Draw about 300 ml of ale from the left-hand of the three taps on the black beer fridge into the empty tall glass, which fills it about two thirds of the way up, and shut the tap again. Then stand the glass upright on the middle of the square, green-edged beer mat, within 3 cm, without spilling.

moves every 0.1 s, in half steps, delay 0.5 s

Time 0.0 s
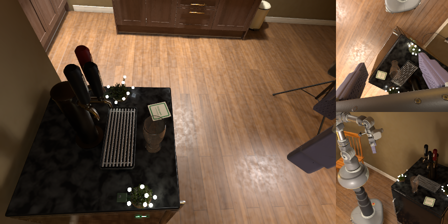C554 R551554280500600500434500425094e572498198

hold
R494514507504500500500
R485538517510500502500
R475568530518502506500
R467592540524502510500
R462606544526504511500
R459614547529504512500
R459616547531504511500
R459616547531504511500
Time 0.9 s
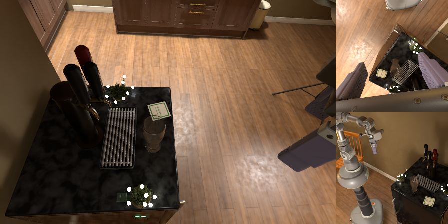C554 R549559282499600503434502425094e572498198

R460614545531504513500
R460614545533504512500
R462614544534502514500
R462614544534502514500
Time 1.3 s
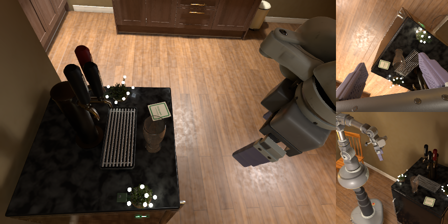C554 R542580291493597521431510428094e571498201

R464614545533500517500
R467616546532498519500
R472616546531494522500
R472614546527490528500
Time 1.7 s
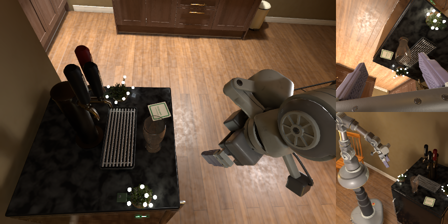C554 R535601299487591539429519432094e566500210

R473610544522484532500e530586656
R473604539515478537500
R479598537509474537500
R482590535505472537500
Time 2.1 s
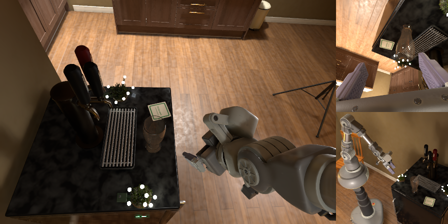C554 R529622308477580556427524436094e561506229

R486584534500472537500
R487580531500470537500
R481572534502474536500
R468566537507482534500
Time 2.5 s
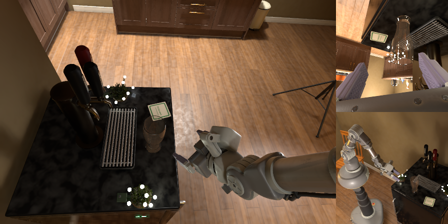C554 R524641315456567560431517430094e568522256

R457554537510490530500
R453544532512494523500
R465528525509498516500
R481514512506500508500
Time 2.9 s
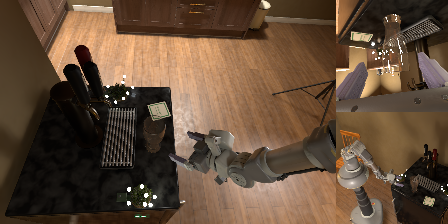C554 R521654321436557551440505420094e581538270

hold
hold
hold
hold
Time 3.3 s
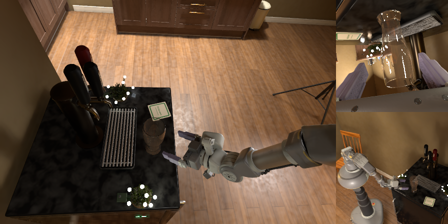C554 R514664327423541549446500416094e588562280

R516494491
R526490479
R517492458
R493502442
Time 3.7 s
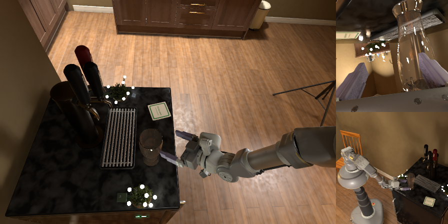C554 R513664328423539550445500416094e588564281

R473510440
R463512448
R473508466
hold
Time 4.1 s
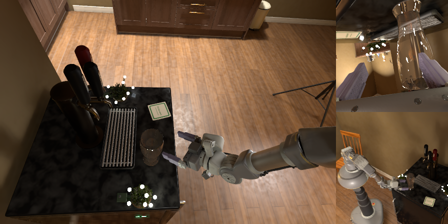C554 R516663326423539550445500416094e590563280

hold
hold
R484502509501500502500
R468506517504500505500
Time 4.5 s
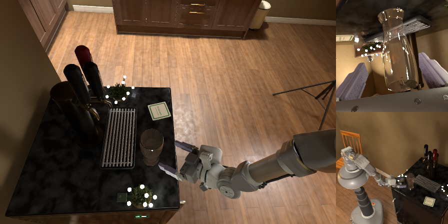C554 R511665315423539550445500416094e586563281

R453510528505500507500
R448512532505500507500
R445512534503500507500
R447512533505500507500
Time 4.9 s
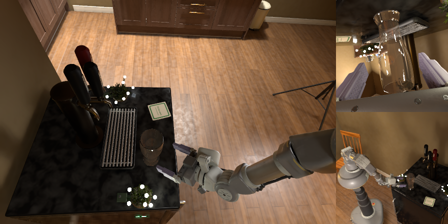C554 R510665315423539550445500416094e586563281

R452510531504500505500
R462508524503500503500
R478504514
R489502505501500502500
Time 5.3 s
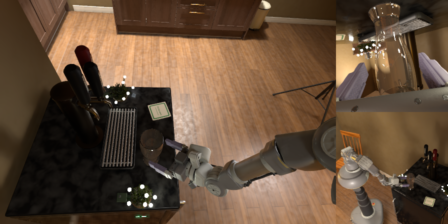C554 R502667320421535551445500416094e582568283

R498500501
hold
hold
R502498499500500500474
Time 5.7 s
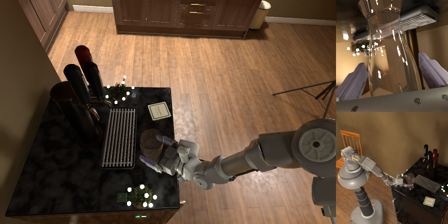C554 R494669325420531552446500416094e577574284

hold
hold
R500500500
hold
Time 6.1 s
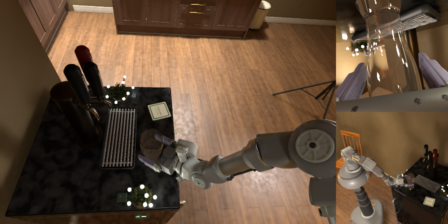C554 R493669325420531552446500416094e576575285

hold
R500492500
R500478500
R500462500
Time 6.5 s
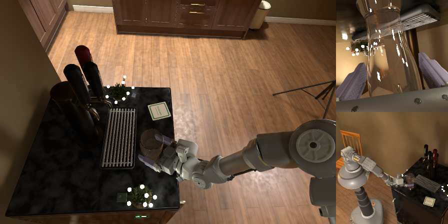C554 R493669325420531552446500416088e576575285

R499454498
R500458500
Re509484496
hold
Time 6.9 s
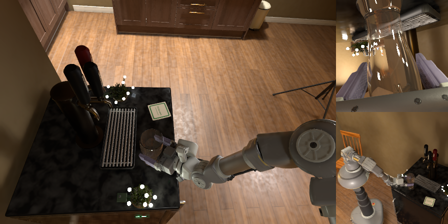C554 R493669326420531552446500416085e576575285

hold
hold
R474496500500494500500
R448496504500486500500
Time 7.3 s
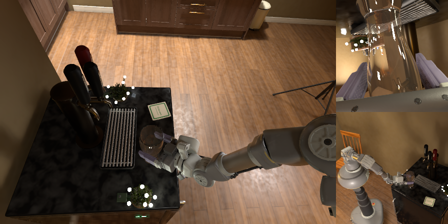C554 R493661326420531552446500416085e577568283

R414496507500478500500
R396496510500472500500
R384496511501468502500
R381496510502468499500
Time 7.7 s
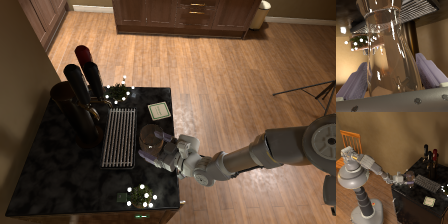C554 R492661326420531551446500416085e577568283

R389498509502472499500
R400498509502476499500
R420502509
R437506509501494502500
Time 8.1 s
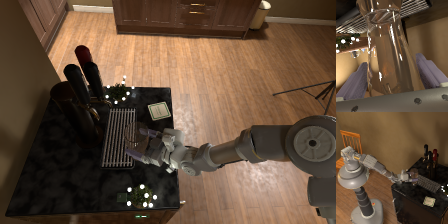C554 R475661327412531537461499408085e569573284

R461510505
R481512501
R496512502
R502510499500500500500
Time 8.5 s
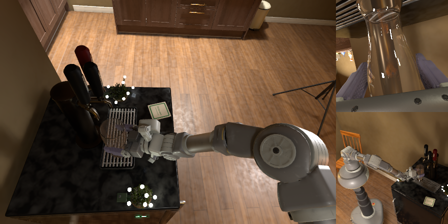C554 R456661329408531523476500403085e557580284

R502506499
hold
hold
R502502499500500500510
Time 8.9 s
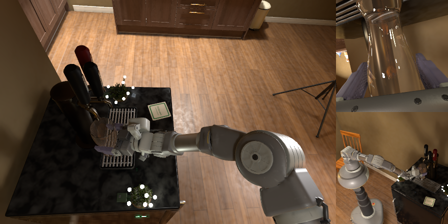C554 R451664330408531523476500403085e553584283

hold
hold
hold
R500500500
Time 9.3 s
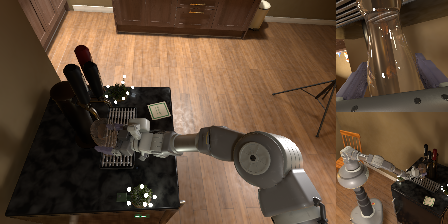C554 R451664330407531522476500403085e553585283

hold
R504498498
R519492494
R541484489
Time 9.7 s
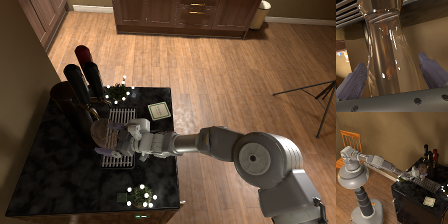C554 R451665330407531522476500403094e553585283

R565472484
R579462481e569446504
R573438483499500498500
R557414487
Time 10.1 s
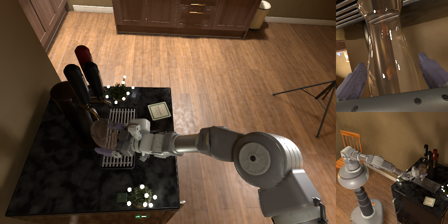C554 R452665330408531522476500403094e554584284

R532392493498498496500
R514380496498498494500
R503374501500498494500
R501372502500498494500
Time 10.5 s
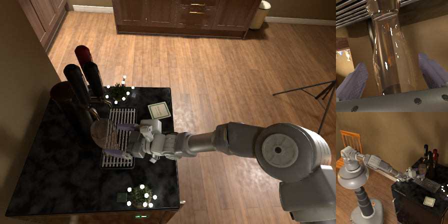C554 R464658327408531523476500403094e564575284

R501372502
R501374502498500496500e508410451
R501374502498500496500e504414446
R502374504498500494500e498418442
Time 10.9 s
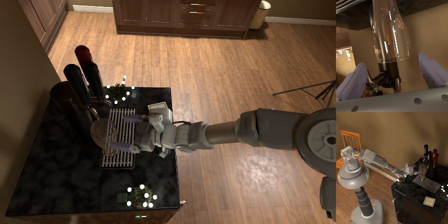C554 R469638327409534523476500403094e568556279

R502374504500500494500
R499376503
R499390503498500496500
R501412502498500496500
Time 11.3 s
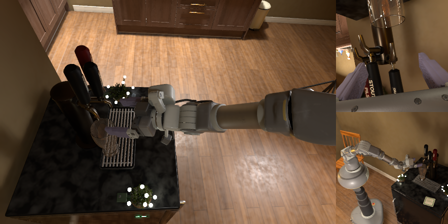C554 R469615327410537522476500403094e569539271

R501446502
R500474500
hold
hold
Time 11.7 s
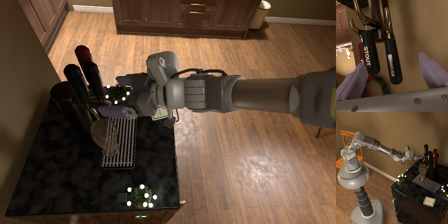C554 R469594328411540522476500403094e567526260

hold
R483498505502500504472
R463496511501500508500
R440494516504500514500
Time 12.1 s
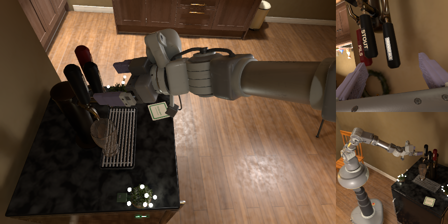C554 R469587328411541522476500403094e566522256

R428494519504500516500e481542538
R425494518504500514500e474544537
R431496518e468538528
R437498515
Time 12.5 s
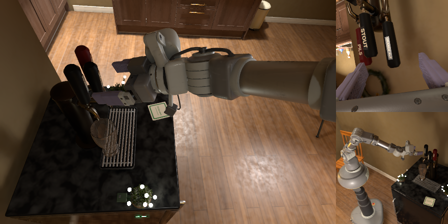C554 R466586329410539522476500403094e565524257

R440500512
R448500511
R458500509
R476500505
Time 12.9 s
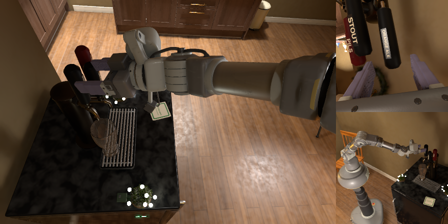C554 R455586332408532522477500403066e562529262

hold
R498498501
hold
hold
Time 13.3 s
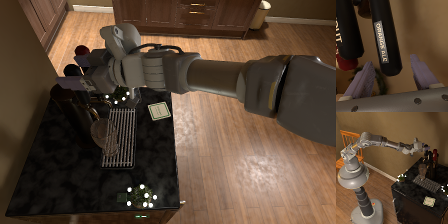C554 R444586334408531522477500403066e553535265

R499500498501500502460
R501498497501500502460
R502498499500500500460
hold
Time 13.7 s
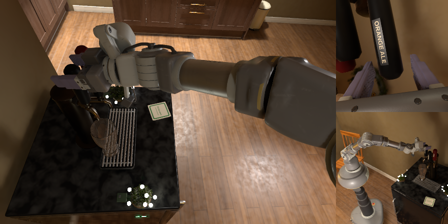C554 R443586335408531522476500403066e552536265

R500500500
R499500498500500500479
R499500498
hold
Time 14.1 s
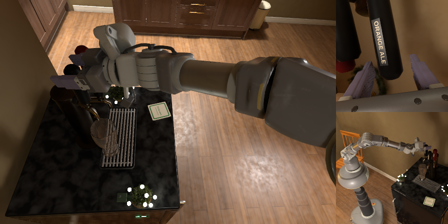C554 R443586335407531522476500403066e552536266

R502500499501500502500
R515500500500500515500
R532498500497500529500
R546500501497500540500
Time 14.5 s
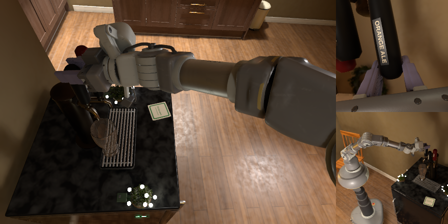C554 R443586335408531522476500403038e552536265

R548502502496498543500
R546506501496498543500
R546510501496498543500e555564540
R546512501496498543500e550570538
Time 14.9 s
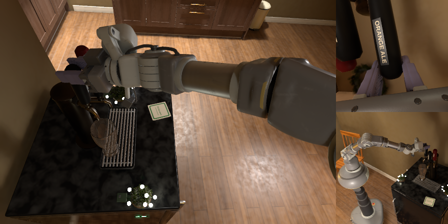C554 R445586335406524523476498403038e557538268

R541516500495496541500
R528512499496496528500
hold
hold
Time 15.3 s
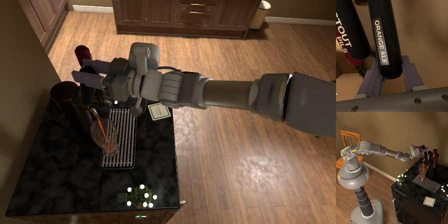C554 R454586335403497523477491403037e568547275

hold
hold
hold
hold
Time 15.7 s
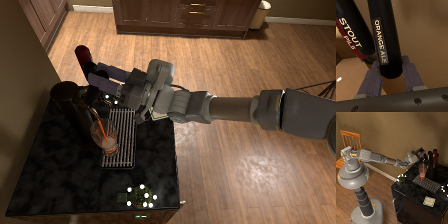C554 R460587336405479523479485403037e574556279

hold
hold
hold
hold
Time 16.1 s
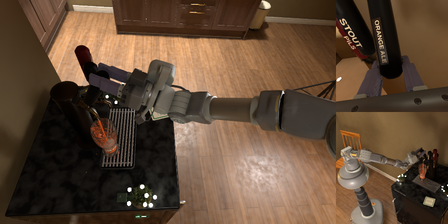C554 R460587336405479523480485403037e574556279

hold
hold
hold
hold
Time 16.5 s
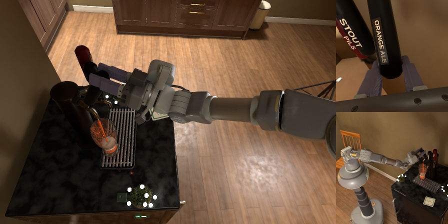C554 R460587336405479523480485403037e574556279

hold
hold
hold
hold
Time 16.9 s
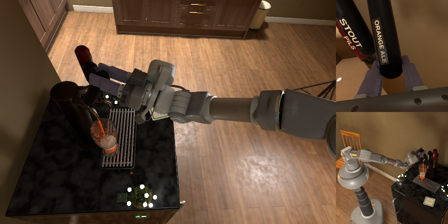C554 R460587336405479523480485403037e574556279

hold
hold
hold
hold
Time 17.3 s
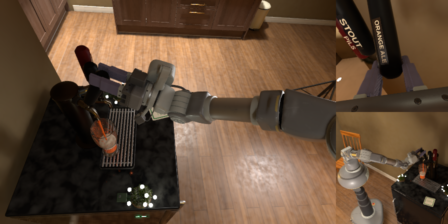C554 R460587336405479523480485403037e574556279

hold
hold
hold
hold
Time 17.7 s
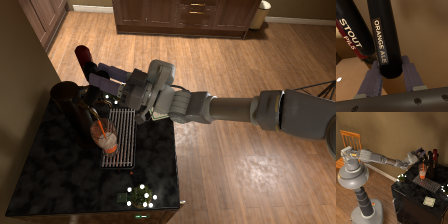C554 R460587336405479523480485403037e574556279

hold
hold
hold
hold
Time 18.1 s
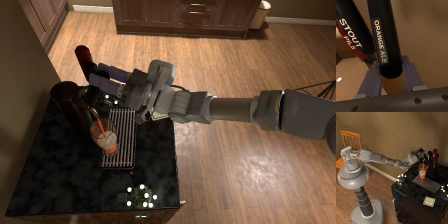C554 R460587336405479523480485403037e574556279

hold
hold
hold
hold
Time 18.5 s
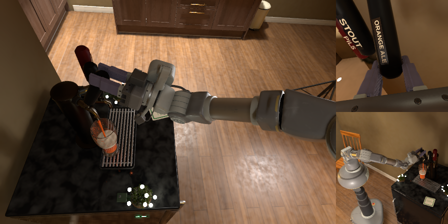C554 R460587336405479523480485403037e574556279

hold
hold
hold
hold
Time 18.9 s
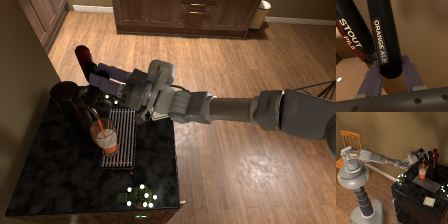C554 R460587336405479523480485403037e574556279

hold
hold
hold
hold
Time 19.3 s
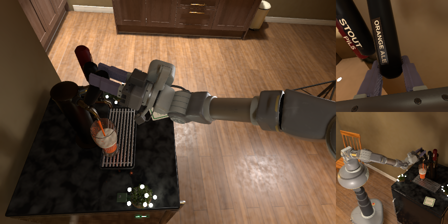C554 R460587336405479523480485403037e574556279

hold
hold
hold
hold
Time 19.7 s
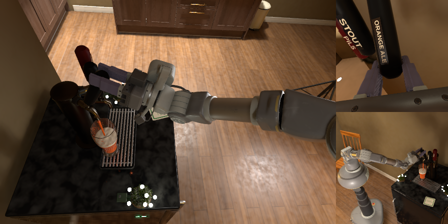C554 R460587336405479523480485403037e574556279

hold
hold
hold
R495502498501498497500
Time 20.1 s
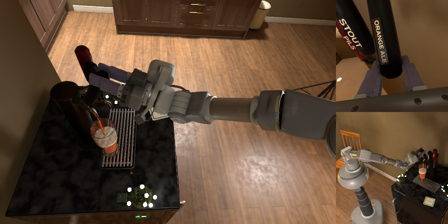C554 R460587336405479523480485403037e574556279

R481498497502498484500
R464494496502498469500
R453492496502500458500
R448494495503500455500
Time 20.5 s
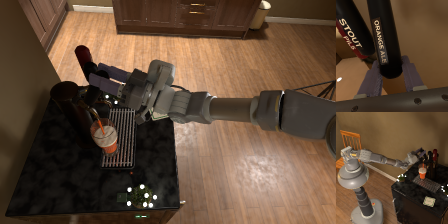C554 R460587336405479523480485403037e574556279

R448498495503500455500
R448500495503500455500
R448504495503500455500
R451506496505500459500
